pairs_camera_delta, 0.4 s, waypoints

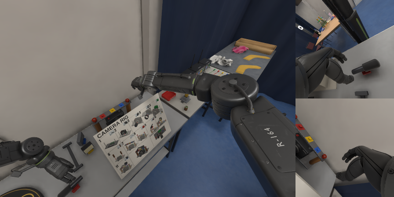R -54 -51 696, 4 42 91, -74 -60 31, 40, tips 13 13 105, 20 66 105, 5 66 106, -8 34 56, -18 33 50. L -364 347 535, -1 69 73, -90 -33 29, 48, tips 13 -9 104, 20 -70 105, 5 -70 105, -8 -34 56, -18 -33 50. Base. Camera 1553, 0 -72 -70

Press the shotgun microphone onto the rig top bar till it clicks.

R: position x=+0 y=+0 z=+0 thumb thumb_x=+0 thumb_y=+0 thumb_z=+0 index index_x=+1 index_y=+0 index_z=+0 middle middle_x=+0 middle_y=+0 middle_z=+0 ring ring_x=+0 ring_y=+0 ring_z=+0 little little_x=+0 little_y=+0 little_z=+0 | L: position x=-6 y=+34 z=+1 rotation rx=-2.5 ry=+9.8 rz=+9.3 grip=+1 thumb thumb_x=+0 thumb_y=+0 thumb_z=+0 index index_x=+0 index_y=+0 index_z=+0 middle middle_x=+0 middle_y=+0 middle_z=+0 ring ring_x=+0 ring_y=+0 ring_z=+0 little little_x=+0 little_y=+0 little_z=+1 | base forward=+0 left=+0 turn_left=+0.0
